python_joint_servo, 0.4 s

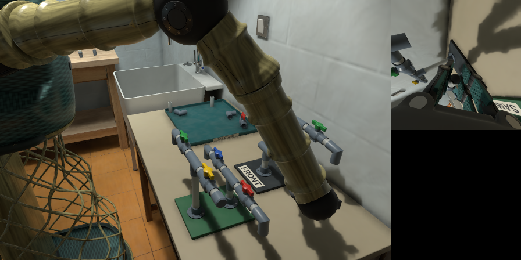R joints 110 44 -1 77 61 -58 161, 798 -516 103, 49 73 -48, -71 2 -71, 21. Torso joints 753. Base. Camera 278 -1031 653, 30 82 -48, 94 -35 -2
arm.servo_j([1.920, 0.761, -0.017, 1.351, 1.067, -1.014, 2.812])
arm.gripper.move(0.021)
torso.move(0.753)
base.move(0.000, 0.000, 0.000)

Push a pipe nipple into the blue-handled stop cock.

arm.servo_j([1.962, 0.737, -0.035, 1.397, 1.062, -0.957, 2.793])
arm.gripper.move(0.000)
